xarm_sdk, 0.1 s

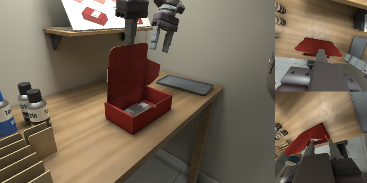R 519 -122 228, -1 29 -96, -33 -90 -28, 50. L 542 24 268, 18 -5 -98, -1 -100 5, 0. Base. Camera 129 446 347, 60 -68 -41, -75 -67 2
right.set_servo_cartesian([519.2, -122.1, 227.6, -163.9, 6.0, -18.5])
right.set_gripper_position(453)
left.set_servo_cartesian([541.8, 24.0, 267.5, 177.2, -10.5, -0.3])
left.set_gripper_position(0)
base.move(0.0, 0.0, 0.0)

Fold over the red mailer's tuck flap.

right.set_servo_cartesian([519.8, -122.2, 227.0, -163.9, 6.0, -18.5])
left.set_servo_cartesian([526.2, 24.9, 256.8, 177.3, -10.2, -0.4])
base.move(-0.1, 0.1, 0.0)
